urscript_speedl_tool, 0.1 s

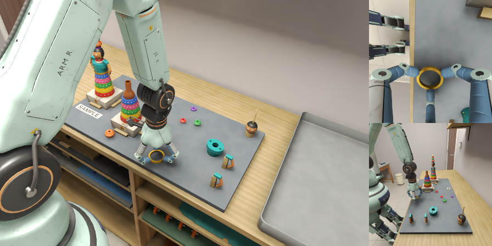R -47 641 546, 0 100 1, 81 -1 59, 46, tips 0 -32 133, 26 15 132, -27 16 132. Base. Camera 678, 4 67 75, 100 -7 0

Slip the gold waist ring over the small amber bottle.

speedl(in_tool([0.134, 0.010, -0.189, 0.03, -0.01, 0.36]), a=5)
rq_move(198)
set_thumb([0.000, 0.000, 0.000])
set_index([0.000, 0.000, 0.000])
set_middle([0.000, 0.000, 0.000])
set_base([0.000, 0.000, 0.00])
